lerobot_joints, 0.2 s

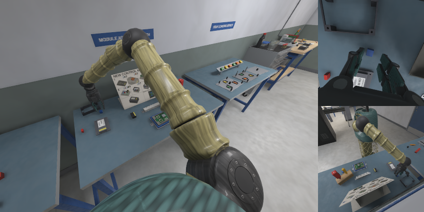R joints 116 15 32 74 -43 -56 47, 910 -146 921, 0 0 -100, -29 -96 0, 46. Torso joints 659. Base. Head -43 42. Camera 112 -57 1514, 54 -51 -67, -68 -73 0
{"j1.pos": 115.9, "j2.pos": 14.5, "j3.pos": 31.6, "j4.pos": 73.7, "j5.pos": -43.0, "j6.pos": -55.6, "j7.pos": 47.1, "grip.pos": 41, "t1.pos": 658.7, "forward.pos": 0.0, "left.pos": 0.0, "turn_left.pos": 0.0, "pan.pos": -43.1, "tilt.pos": 42.1}

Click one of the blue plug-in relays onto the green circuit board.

{"j1.pos": 115.7, "j2.pos": 14.5, "j3.pos": 31.9, "j4.pos": 73.5, "j5.pos": -43.0, "j6.pos": -55.3, "j7.pos": 46.6, "grip.pos": 41, "t1.pos": 658.7, "forward.pos": 0.1, "left.pos": 0.0, "turn_left.pos": 0.0, "pan.pos": -42.9, "tilt.pos": 42.0}
